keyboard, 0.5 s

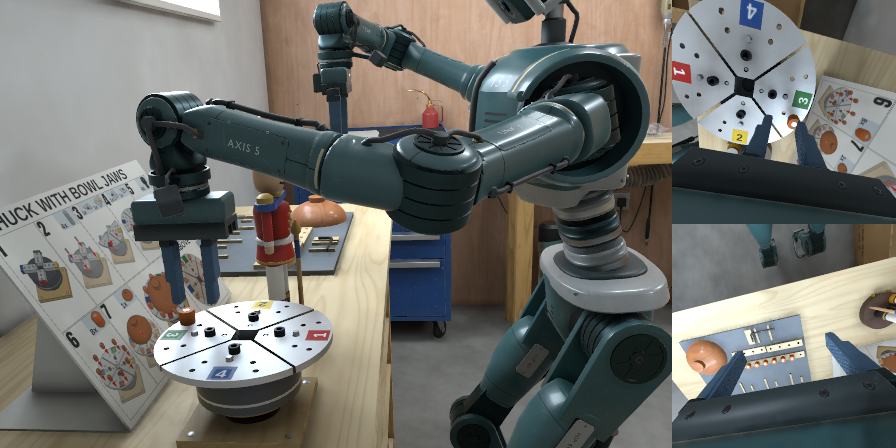R 1 120 1138, 0 100 0, -11 0 -99, 110. L -186 254 654, 0 100 -1, -99 1 12, 33. Base. Camera 403, -1 26 97, 100 6 0

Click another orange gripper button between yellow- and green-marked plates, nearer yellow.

L> d107 r4 s22 e2
